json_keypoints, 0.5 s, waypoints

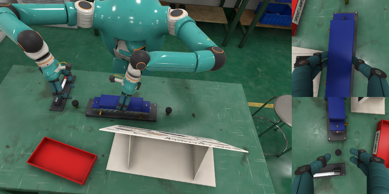R 511 -214 127, 10 31 -95, 99 -1 10, 47, tips 0 -33 145, 12 32 147, -12 32 147. L 511 2 75, 15 -30 -94, -99 -2 -15, 52, tips 0 34 146, 12 -35 146, -12 -34 146. Base. Camera 971 96 757, -59 1 -81, -6 100 6
{"right": {"points": [499.0, -250.6, 240.8, 477.8, -213.1, 123.8, 544.8, -214.1, 130.8], "thumb": [0.0, -32.7, 145.5], "index": [11.5, 31.7, 146.7], "middle": [-11.5, 31.8, 146.9]}, "left": {"points": [493.5, 37.6, 188.5, 475.7, 0.9, 70.1, 546.6, 2.4, 80.6], "thumb": [0.0, 34.3, 145.5], "index": [11.5, -34.8, 146.4], "middle": [-11.5, -34.3, 146.4]}, "base": [0.0, 0.0, 0.000]}

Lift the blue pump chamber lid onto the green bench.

{"right": {"points": [498.7, -250.5, 240.5, 477.6, -213.0, 123.6, 544.5, -214.0, 130.5], "thumb": [0.0, -32.9, 145.5], "index": [11.5, 31.8, 146.7], "middle": [-11.5, 32.5, 146.9]}, "left": {"points": [492.4, 42.2, 226.7, 483.1, 5.5, 109.4, 538.2, 7.4, 117.7], "thumb": [0.0, 6.8, 136.5], "index": [11.5, -12.3, 141.4], "middle": [-11.5, -11.0, 141.4]}, "base": [0.0, -0.2, 0.000]}
